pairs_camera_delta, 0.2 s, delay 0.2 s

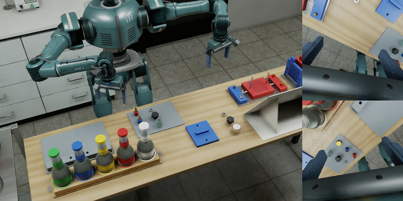R -174 -9 1554, 3 73 69, -97 -15 20, 110. L 322 -198 1712, 3 73 68, -81 42 -41, 110. Base. Camera 2169, -3 -72 -69

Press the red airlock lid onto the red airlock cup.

done
